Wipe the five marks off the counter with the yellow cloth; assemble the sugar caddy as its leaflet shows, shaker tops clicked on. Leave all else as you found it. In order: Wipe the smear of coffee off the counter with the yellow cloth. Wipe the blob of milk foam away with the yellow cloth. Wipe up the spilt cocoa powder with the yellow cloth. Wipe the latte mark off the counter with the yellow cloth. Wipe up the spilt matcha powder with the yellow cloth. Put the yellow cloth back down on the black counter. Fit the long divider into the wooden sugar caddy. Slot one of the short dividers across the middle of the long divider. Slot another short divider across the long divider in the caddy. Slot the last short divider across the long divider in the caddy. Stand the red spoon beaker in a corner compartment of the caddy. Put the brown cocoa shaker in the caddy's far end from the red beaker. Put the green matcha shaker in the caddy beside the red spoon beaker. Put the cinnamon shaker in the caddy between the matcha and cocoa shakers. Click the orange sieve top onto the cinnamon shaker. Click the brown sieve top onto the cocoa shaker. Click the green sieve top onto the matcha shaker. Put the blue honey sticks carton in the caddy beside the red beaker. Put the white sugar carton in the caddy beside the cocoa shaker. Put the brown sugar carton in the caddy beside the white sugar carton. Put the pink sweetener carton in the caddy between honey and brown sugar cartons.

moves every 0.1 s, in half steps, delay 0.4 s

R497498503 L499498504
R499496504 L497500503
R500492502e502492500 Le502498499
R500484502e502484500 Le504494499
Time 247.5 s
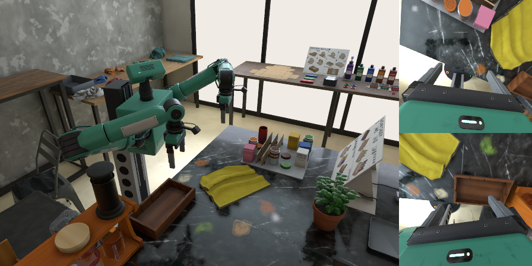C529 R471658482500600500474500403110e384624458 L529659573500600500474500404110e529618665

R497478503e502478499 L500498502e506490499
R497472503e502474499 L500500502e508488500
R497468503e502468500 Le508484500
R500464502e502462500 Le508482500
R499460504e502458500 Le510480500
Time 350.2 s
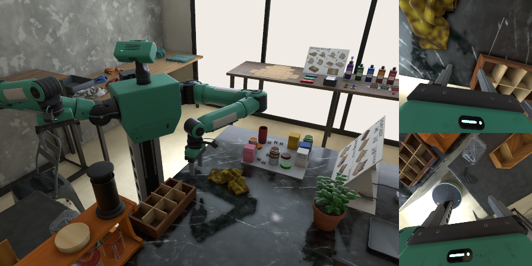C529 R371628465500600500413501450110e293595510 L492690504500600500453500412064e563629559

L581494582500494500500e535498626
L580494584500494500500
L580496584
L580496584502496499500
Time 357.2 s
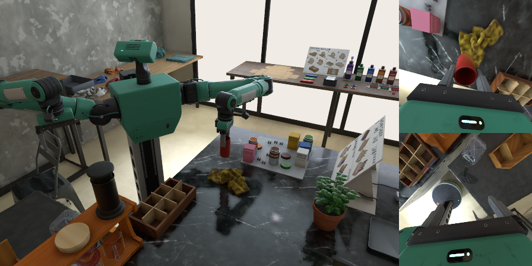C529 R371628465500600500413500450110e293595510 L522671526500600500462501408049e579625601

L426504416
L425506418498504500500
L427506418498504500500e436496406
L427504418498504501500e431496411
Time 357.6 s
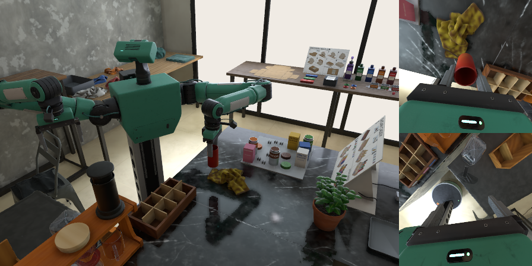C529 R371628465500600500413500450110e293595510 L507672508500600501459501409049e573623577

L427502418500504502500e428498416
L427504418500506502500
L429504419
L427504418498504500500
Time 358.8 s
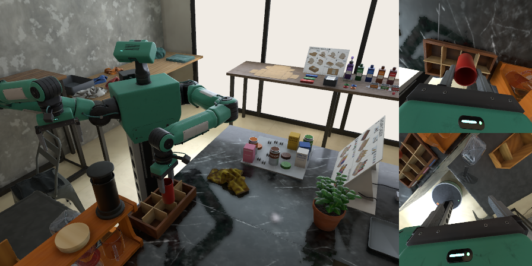C529 R371628464500600500413500450110e293595510 L461677455500600501451501413049e525624526

hold
hold
hold
hold
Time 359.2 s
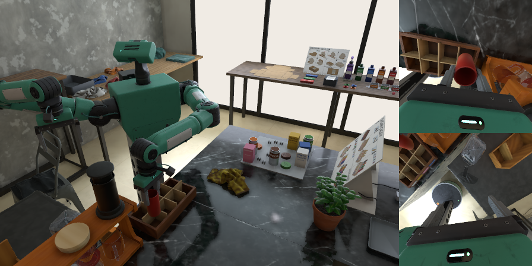C529 R371629464500600500413500450110e293594510 L450678442500600501449501414049e504626518

hold
hold
L503498505
hold
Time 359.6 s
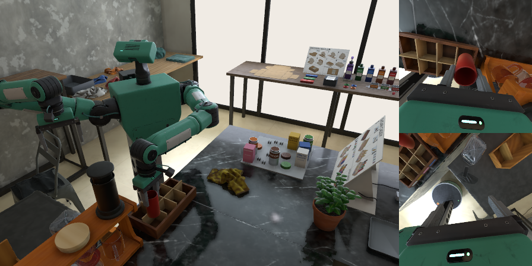C529 R371628465500600500413500450110e293594510 L450678441500600500449500414049e503626518

hold
hold
L503516503
L505536503
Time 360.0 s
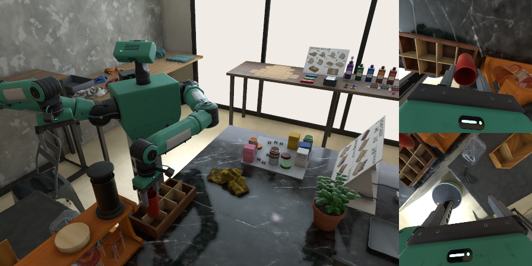C529 R371628465500600500413500450110e293594510 L450678441500600500449500414049e503626518

L505556503
L503562503
L501556502
L501542504
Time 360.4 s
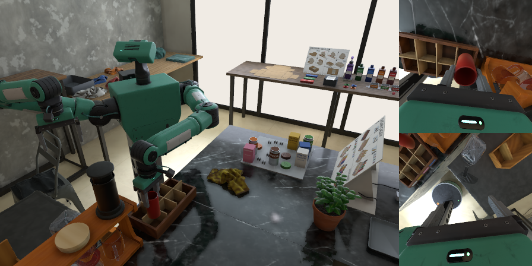C529 R371628465500600500413500450110e293594510 L450681441500600500449500414049e503627518

L499530504
L501522504
L501512502
hold
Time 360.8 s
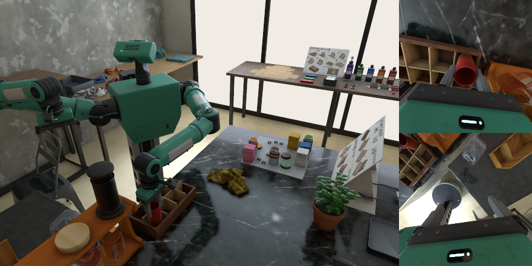C529 R371628464500600500413500450110e293594510 L451693441500600501449501414049e504633518

L501502502
hold
L501502502500500500510
L501502502500500500507
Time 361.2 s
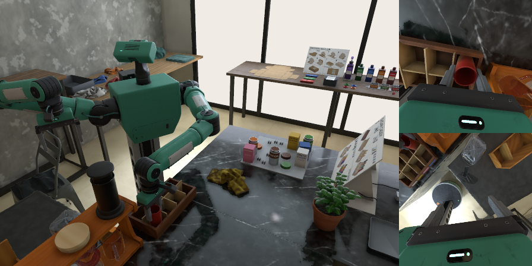C529 R371628465500600500413500450110e293594510 L451697441500600500449500414049e504636517

hold
hold
L499492504
L501468504
L504442507500500500508
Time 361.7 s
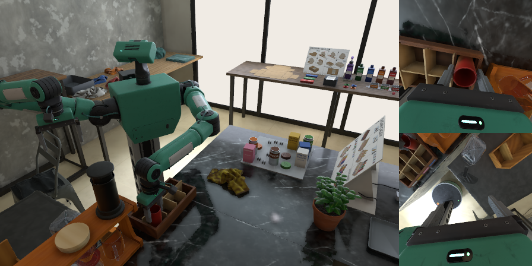C529 R371629464500600500413500450110e293594510 L451698441500600500449500414056e504636517

L526428521
L550432541500498500500
L576456558500496500500
L590484569500496500500
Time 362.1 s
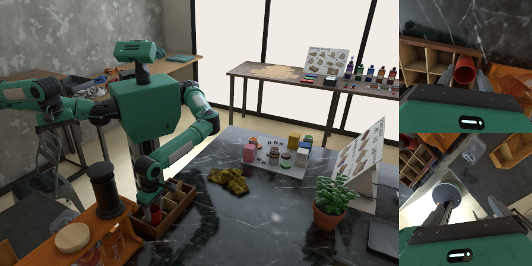C529 R371628465500600500413500450110e293594510 L451694441500600500449500414057e504635517

L597500573500494500500
L595502573500494500500
L595502573502494500500
L595502573502496500500
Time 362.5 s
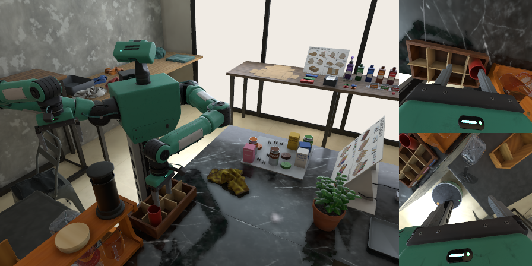C529 R371628465500600500413501450110e293594510 L462683450500600500450500413064e517628522

L597504573502496500500
L595504573500494500500e580498575
L597502575500494500500
L595500575502494500500
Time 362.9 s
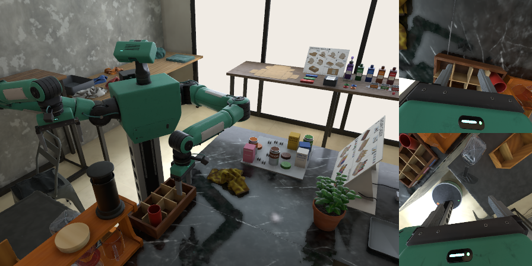C529 R371628465500600500413501450110e293595510 L482683464500600500454500411064e539628534

L595502573502496500500
L596502571500496500500
L595502573500494500500
L595502573502494499500
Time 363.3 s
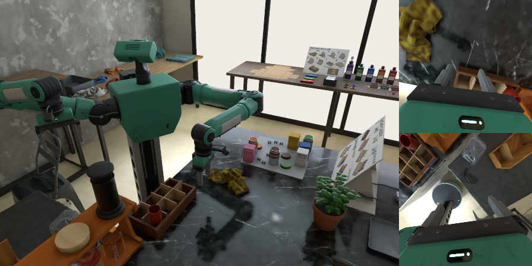C529 R371628465500600500413500450110e293595510 L501684479500600499457499410064e557627550

L595502573502494499500e539502592
L596502571500494500500e535498599
L594500570
L595500573500496500500
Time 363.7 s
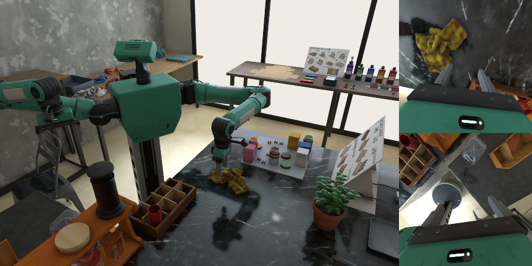C529 R371628465500600500413501450110e293595510 L521684494500600499461499408064e570629570

L594502572500494500500
L595502573500494500500
L594500570500496500500
L594500570500494498500
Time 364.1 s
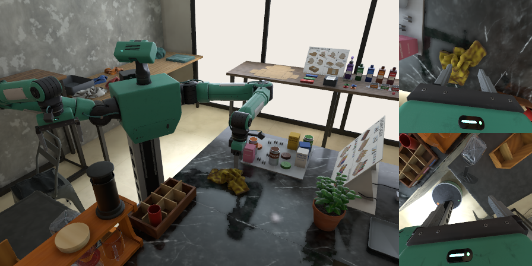C529 R371628465500600500413501450110e293595510 L541685508500600500464499407064e578630591

L594502570500494498500e498500582
L594502572500494500500
L592500570500496500500
L588502569500496500500
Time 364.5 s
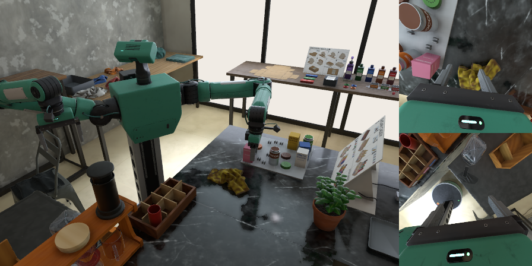C529 R371628465500600500413500450110e293595510 L561686523500600499467499405064e581632612

L575502557500496500500
L556500542500496498500
L530498522
L510498509
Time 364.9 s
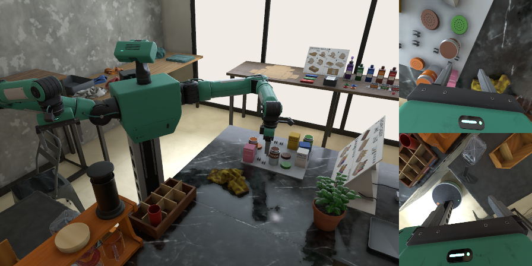C529 R371628465500600500413500450110e293595510 L580686538500600499471499404064e580633629

L500498502
hold
hold
hold
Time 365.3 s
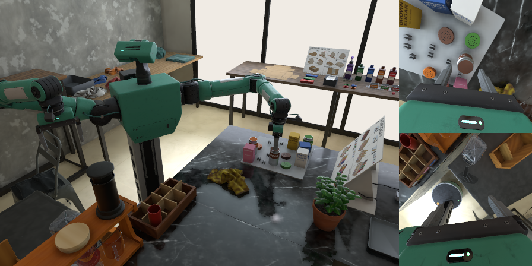C529 R371628465500600500413500450110e293595510 L590687545500600500473500404064e579635637

hold
L496498499
hold
L498498501
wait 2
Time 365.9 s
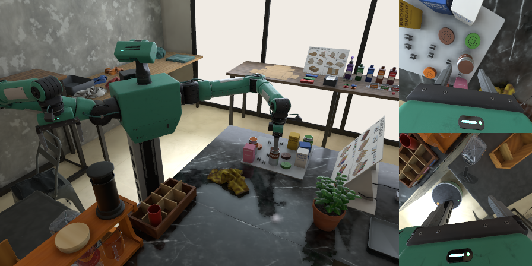C529 R371628465500600500413500450110e293595510 L590687545500600500473500404064e579635637

L498522501500500502500
L498544501
L499552504
L500542502
L500524502
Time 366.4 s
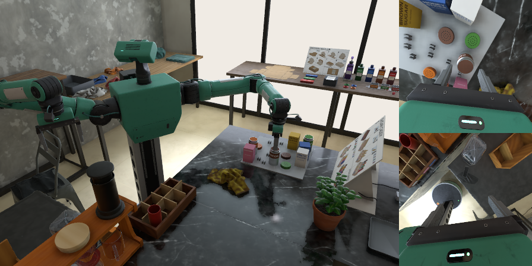C529 R371628465500600500413500450110e293595510 L590687545500600500473500404064e579635637

L498508501
hold
L498498501502500500480
hold
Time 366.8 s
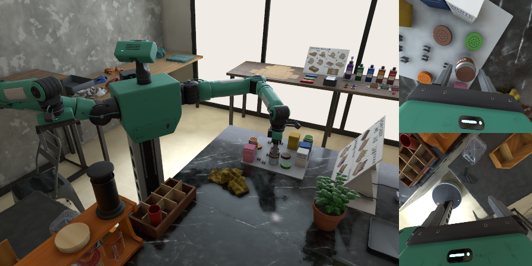C529 R371628465500600500413500450110e293595510 L590697545500600500473500404064e579637637

hold
hold
hold
L500498502498500500494
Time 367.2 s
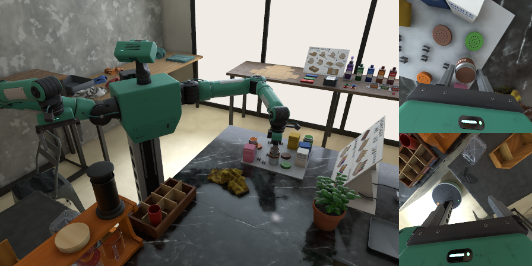C529 R371628465500600500413500450110e293595510 L590697545499600500473500404049e579637637

hold
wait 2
L496472501
L486448497
L461438482500502500500e503482478
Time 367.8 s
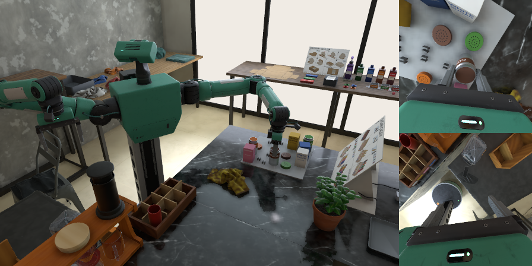C529 R371628465500600500413500450110e293595510 L590697545499600500473500404049e579637637

L432444467500504500500e507480465
L412458454500506498500e508482449
L407470452502506500500
L403478452502506500500
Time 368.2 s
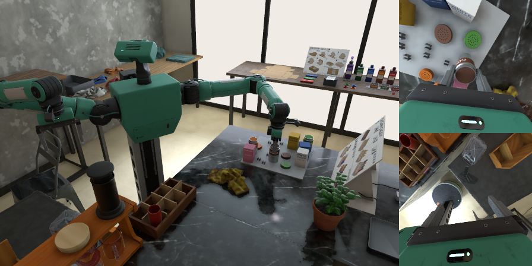C529 R371628465500600500413500450110e293595510 L588691544499600500473500404049e579636637

L403478452500506500500
L405480452498506500500
L403482452500508502500e501486422
L403484452500508502500e497482419
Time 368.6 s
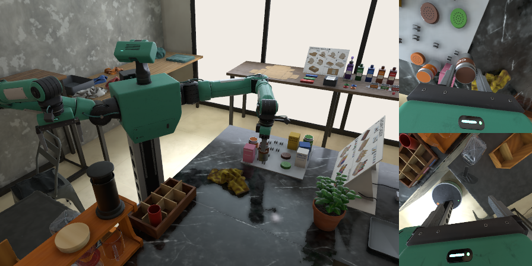C529 R371628465500600500413500450110e293595510 L570683534500600501469500405049e580633628

L403484450500506500500e493482412
L405486452500506500500e487486408
L403486452500506500500e484484407
L403486452498506500500e478484406
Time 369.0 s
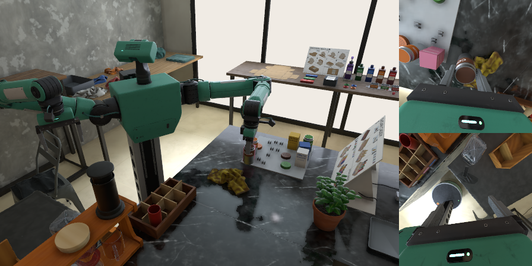C529 R371628465500600500413500450110e293595510 L550679524499600501464500407049e581630613

L405484452498506500500e472484405
L405484452500506502500e467486406
L403484452500508502500e462488404
L403486452500508500500e455486405
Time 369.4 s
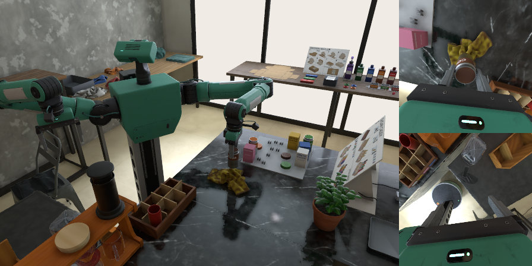C529 R371628465500600500413500450110e293595510 L530677513500600501460500408049e578627595

L403486452500506500500e451486408
L405486452500506500500e444484410
L407486452498506501500
L407486452498506501500
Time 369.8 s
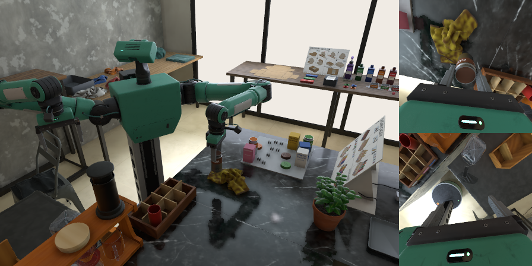C529 R371628465500600500413500450110e293595510 L510674502499600500456500410049e572623575

L410486455500506500500
L425488463500506500500
L445490474
L472494487498502501500
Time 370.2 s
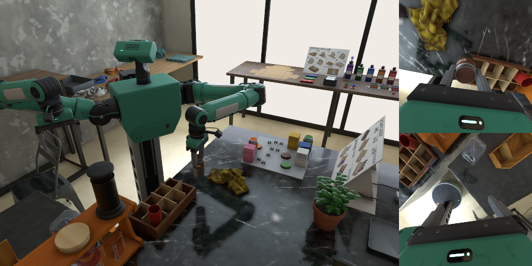C529 R371628464500600500413500450110e293595510 L490672492499600500452500412049e560620556

L492496498
hold
hold
hold
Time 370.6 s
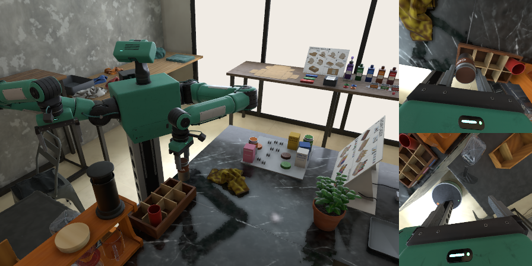C529 R371629464500600500413500450110e293595510 L476670484500600501449500414049e549619543

hold
L501498504
hold
hold
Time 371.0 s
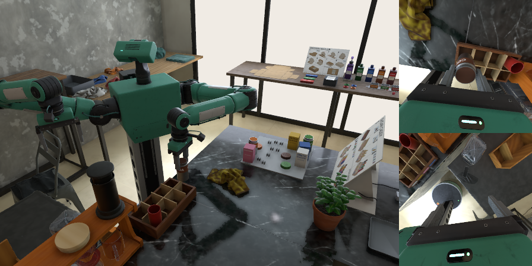C529 R371628465500600500413500450110e293594510 L476670484499600500449500414049e548619543

hold
hold
L501514504
L501534504
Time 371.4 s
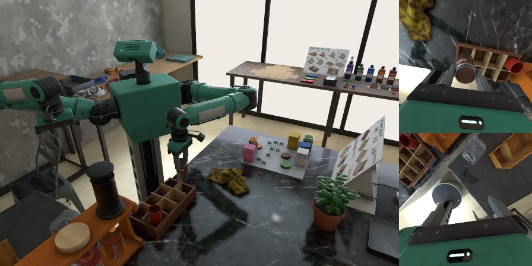C529 R371628465500600500413500450110e293595510 L476670484499600500449500414049e548619543

L501554504
L501564502
L501572502
L501570502
L501560502e499530496
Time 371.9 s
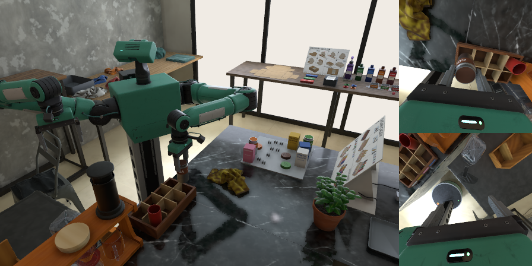C529 R371628465500600500413500450110e293595510 L476673484499600500449500414049e548621542

L499548504e497522495
L500534502e495512495
L499524504e499512498
L501512502
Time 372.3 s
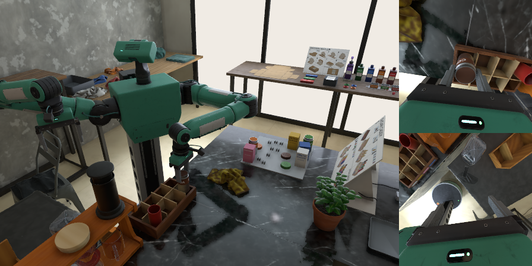C529 R371628464500600500413500450110e293595510 L476688484499600500449500414049e549628542

hold
hold
hold
L501500502500500500510
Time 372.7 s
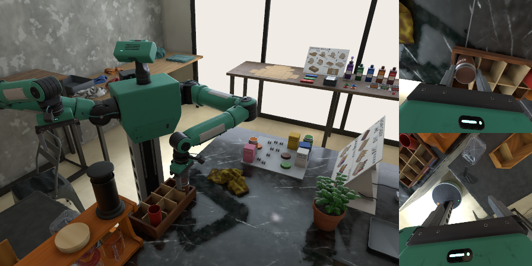C529 R371628465500600500413500450110e293595510 L476696484499600500449500414049e548632541

L501500502500500500507
hold
hold
L501482504
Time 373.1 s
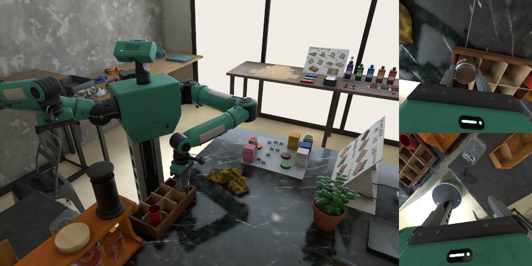C529 R371628465500600500413500450110e293595510 L476697484499600500449500414049e549632541

L501458504
L518440513500500500506
L545440527
L574454541
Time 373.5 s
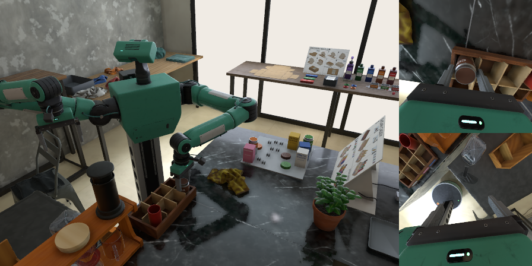C529 R371628465500600500413500450110e293595510 L476697484499600500449500414056e549632541

L590478551
L598494555
L600500555
L598500553e553498587
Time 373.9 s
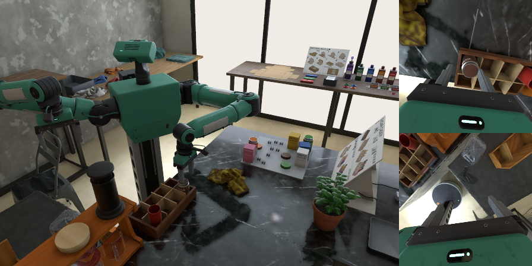C529 R371629464500600500413501450110e293595510 L482686487499600500449500414062e552627545

L596500552e547500588
L598498555e545506593
L599500557e540510596
L600500555e534506597
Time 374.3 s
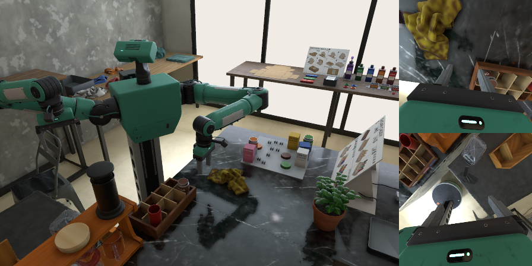C529 R371628465500600500413500450110e293595510 L502685498499600500449500414062e565627562

L598502555
L596500552
L598500555
L600498555
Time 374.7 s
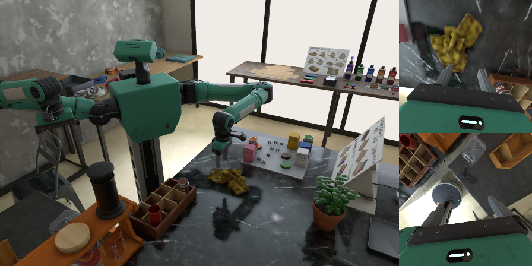C529 R371628465500600500413500450110e293595510 L522685509499600500449500414062e575628582

L600498555
L598500553499500498500e503506581
L598500553e499504578
L596500554e496504573
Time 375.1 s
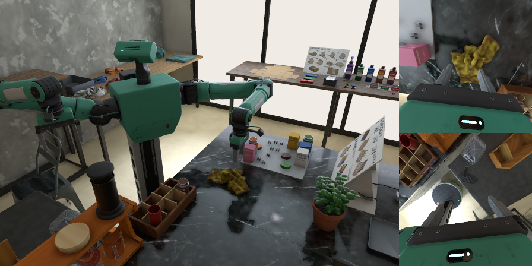C529 R371628465500600500413500450110e293595510 L542685520499600501449500414062e580630602

L596500554e495506565
L598498553500500500500
L598498553
L596500554
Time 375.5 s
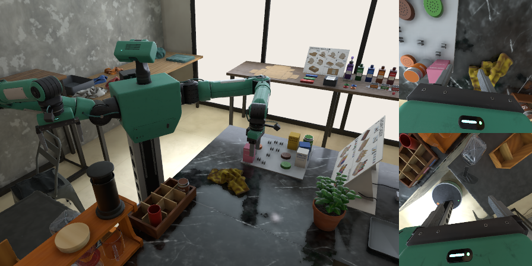C529 R371628465500600500413500450110e293595510 L563685531500600500449500414062e581632620

L596500552
L598500553
L596498552
L596498552
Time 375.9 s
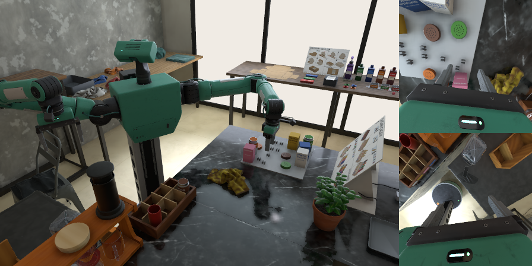C529 R371628465500600500413500450110e293595510 L584686542499600500449500414062e579633633

L596500554
L596500554
L596498552e498496501
L596498552e499492496
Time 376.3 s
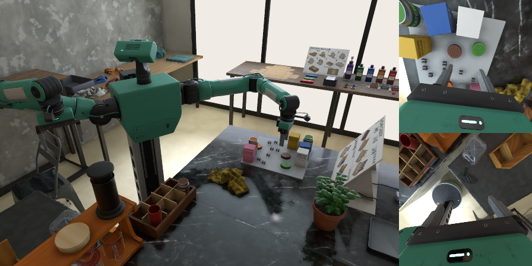C529 R371628465500600500413500450110e293595510 L604686553500600500449500414062e578635641

L596498552499498498500
L586500546
L567498537
L540498522
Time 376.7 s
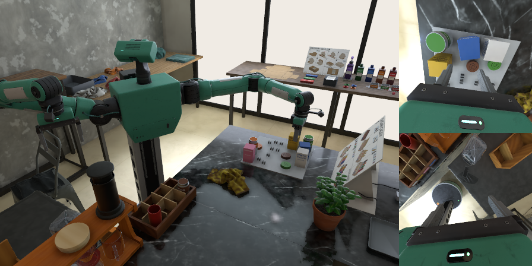C529 R371628465500600500413500450110e293594510 L624686564499600500449500414062e577635643

L516496510
hold
L498496500
hold
